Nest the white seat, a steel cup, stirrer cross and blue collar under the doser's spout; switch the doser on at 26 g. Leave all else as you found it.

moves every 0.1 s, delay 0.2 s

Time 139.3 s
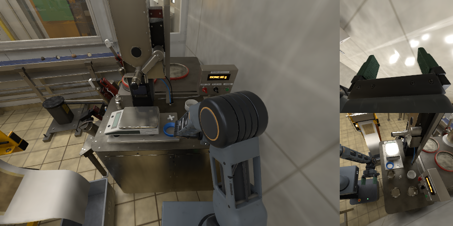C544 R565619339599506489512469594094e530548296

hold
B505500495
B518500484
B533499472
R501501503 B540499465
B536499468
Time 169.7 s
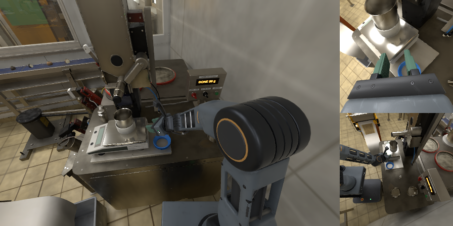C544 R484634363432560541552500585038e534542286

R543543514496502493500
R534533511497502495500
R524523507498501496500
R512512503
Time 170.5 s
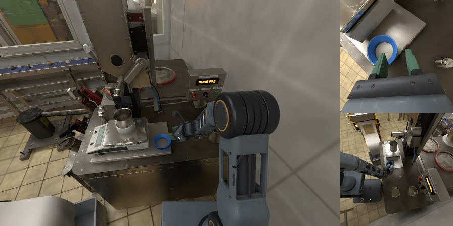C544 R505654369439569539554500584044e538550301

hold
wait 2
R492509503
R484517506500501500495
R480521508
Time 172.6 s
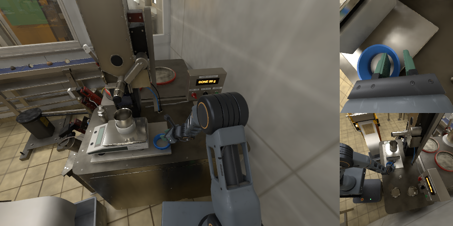C544 R494666374440569539554500584025e532558311

hold
hold
R500493500
R500480500
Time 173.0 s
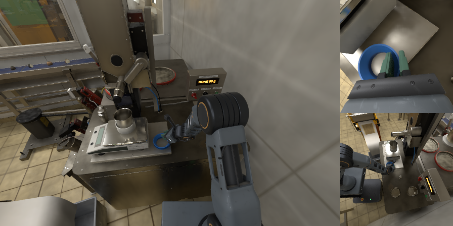C544 R494666374439569539554501584016e532558311

R499466500
R497458499
R492453500500500501500
R486450501501501503500
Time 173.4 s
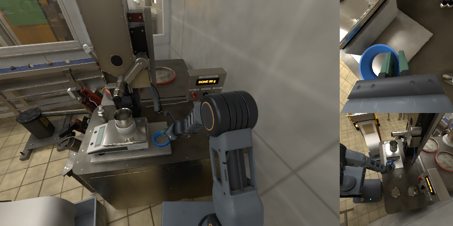C544 R494654374440570539555500584015e533552303

R479449502501501504500
R475449501501501504500
R472449502501501504500
R471450502501501504500
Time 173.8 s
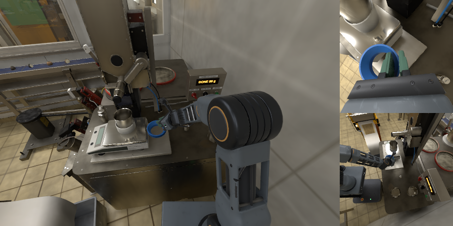C544 R486633375438566541556501583015e533545291

R464459503502502505500
R455472504502502507500
R454486504502502507500
R464494503502502506500
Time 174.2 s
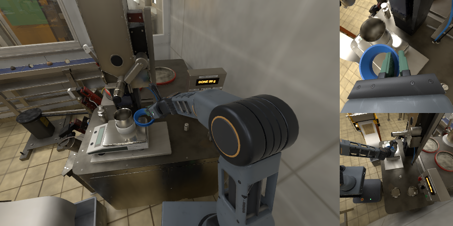C544 R470616376434561545558503581015e530543286

R477498501
R491500501501501502500
R498500501
R501500500
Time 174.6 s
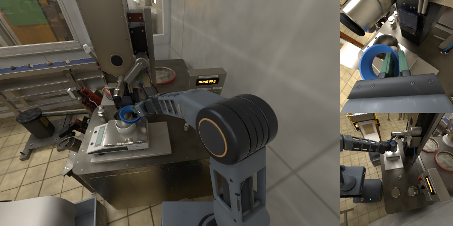C544 R460614377432556548560504580015e527544287

hold
R496501503
R489502508500500502500
R483503512
R481503514501499503500
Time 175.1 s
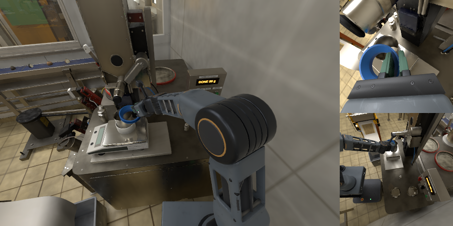C544 R459614378432556548560504580015e525545289

R481503513
R483504512501500502500
R486506509499500500500
R491509506496500496500
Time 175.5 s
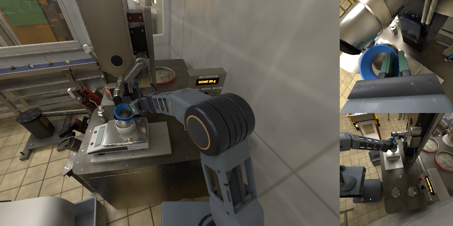C544 R451616384430553548559506581015e521549295

R495510503495500493500
R498510502495500493500
R499508501495500494500
R499507501496500494500
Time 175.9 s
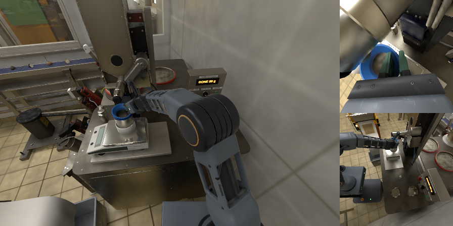C544 R447620386433559545559506580015e518552298

R499505501497500495500
R500503500
hold
hold
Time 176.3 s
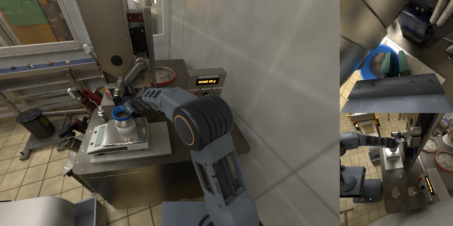C544 R447622387438567541560507580015e517553299

R500500500500500500500
hold
hold
hold
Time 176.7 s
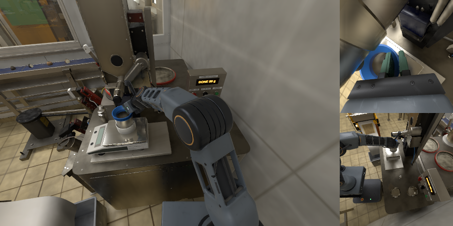C544 R447622387438567541560507580015e517553299

R500500500500500500519
hold
hold
hold
hold
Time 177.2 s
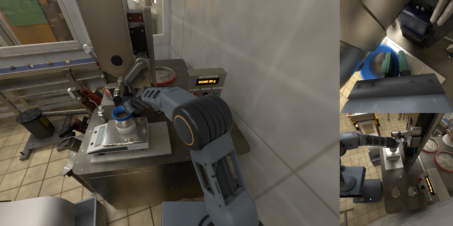C544 R447622387438567541560507580023e517553299

hold
hold
hold
R508492495
R517483489501500500500
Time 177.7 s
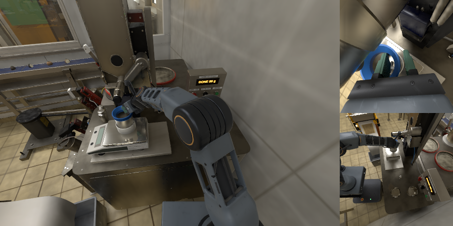C544 R447622387438567541560506580034e517553299

R524476486
R527475486500501499500
R536475488498503495500
R546475491497506490500
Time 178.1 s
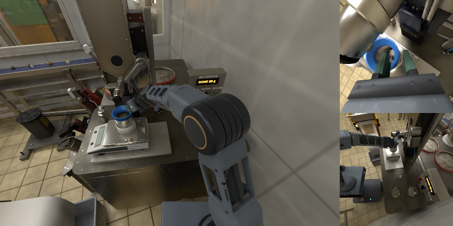C544 R456613381439567542561506579034e523547291

R555478497497509486500
R560483504498511483500
R563494513500513483500
R564504522502514483500
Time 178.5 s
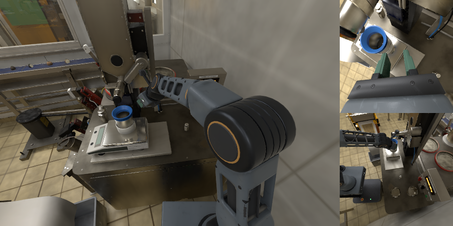C544 R477604380456578546570497572034e531541282

R562512528503514483500
R561515531504515483500
R561515531505515484500
R561515531505515484500
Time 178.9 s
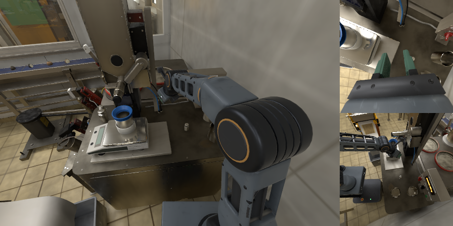C544 R503607389485583555579477556034e534542284

R560515531505514484500
R560516531505514484500
R557518533506514485500
R553522535506513486500
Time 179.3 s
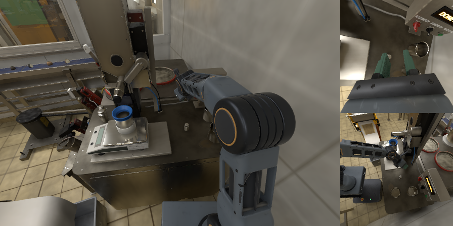C544 R529613402515579560581456538034e535545293

R548528538507511487500
R543532539508508488497
R539534540509507490497
R533534539508506491497
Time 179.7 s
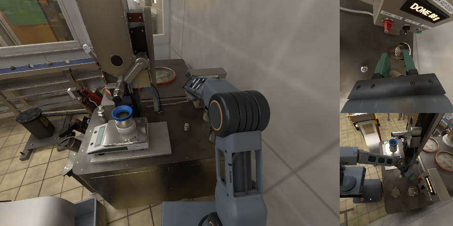C544 R549624416537568563576439521034e537555308

R525528531507504493497
R517519522505502495497
R509509511503501498500
hold
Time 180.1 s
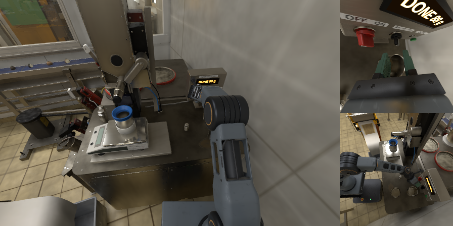C544 R560636429548559566571430511031e539568320

R500500501
hold
hold
hold
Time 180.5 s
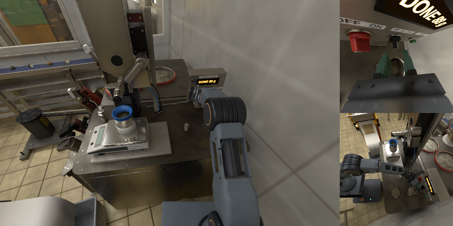C544 R561636430548558566570430510031e539569321

hold
R505506504
R510511509500500500497
R512513512
R510511512
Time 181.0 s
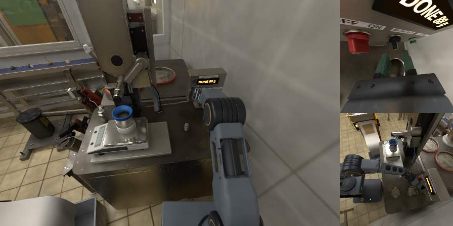C544 R563639432548558566570430510031e540571323

R508509510
R507508509
R505505506
hold
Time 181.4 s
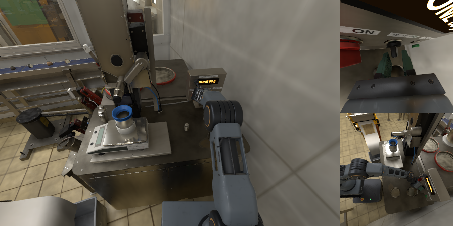C544 R566643436548558566570430510028e541577327

R500500500501500500497
hold
hold
R500500500500500500481
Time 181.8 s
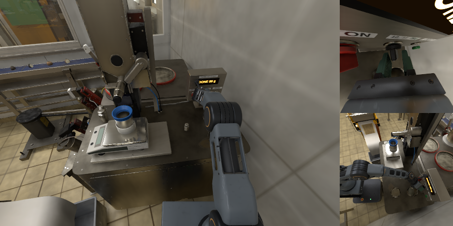C544 R567643437548557566570430510027e542578327

hold
hold
hold
hold
